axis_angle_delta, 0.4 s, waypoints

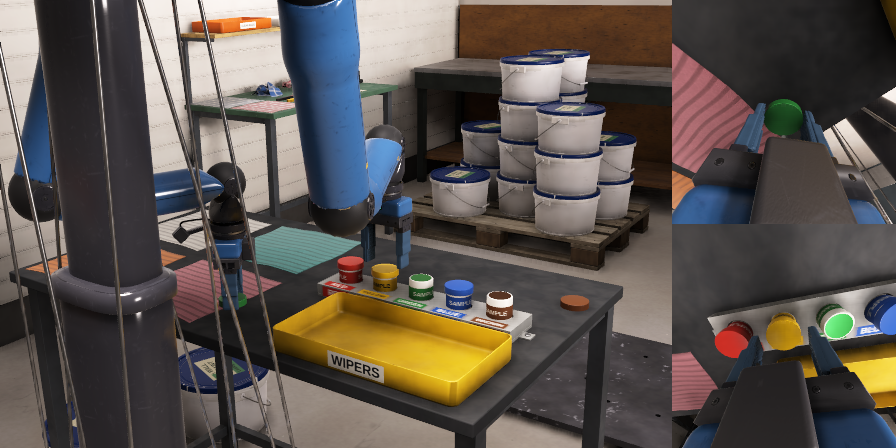R 475 -58 939, 0 0 -100, 0 -100 0, 66. L 249 138 891, 0 0 -100, -82 -58 0, 52. Base. Camera -801 -908 1485, 76 58 -30, 60 -80 -3

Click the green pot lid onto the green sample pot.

right position: 2.1 -3.9 2.5; rotation: 0.17 -0.70 0.69 0.3
left position: 1.0 -1.3 6.0; rotation: 0.50 0.75 -0.42 0.2; gripper: 4.2
base: 0.0 0.0 0.0
